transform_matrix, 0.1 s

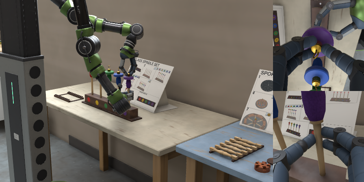R 378 -279 145, 95 32 0, 32 -95 0, 6, tips 0 -12 145, 12 12 145, -12 12 146. L 381 -277 263, 4 0 -100, -99 16 -4, 8, tips 0 13 143, 12 -11 145, -12 -13 146. Base. Camera -1142 -1767 740, 70 66 -26, 68 -73 0
right matrix: 0.002 0.317 0.948 0.378 -0.002 -0.948 0.317 -0.279 1.000 -0.003 -0.001 0.145; gripper: 0.006; thumb: 0.000 -0.012 0.145; index: 0.012 0.012 0.145; middle: -0.012 0.012 0.146
left matrix: -0.157 -0.987 0.035 0.381 -0.988 0.157 -0.003 -0.277 -0.002 -0.036 -0.999 0.263; gripper: 0.008; thumb: 0.000 0.013 0.143; index: 0.012 -0.011 0.145; middle: -0.012 -0.013 0.146
base: 0.000 0.000 0.000

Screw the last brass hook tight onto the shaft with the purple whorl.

right matrix: -0.003 0.308 0.951 0.378 0.003 -0.951 0.308 -0.279 1.000 0.004 0.002 0.145; gripper: 0.000; thumb: 0.000 0.001 0.139; index: 0.012 0.003 0.142; middle: -0.012 0.002 0.143
left matrix: -0.087 -0.996 0.035 0.381 -0.996 0.088 0.000 -0.277 -0.003 -0.035 -0.999 0.263; gripper: 0.011; thumb: 0.000 0.015 0.143; index: 0.012 -0.012 0.145; middle: -0.012 -0.015 0.146
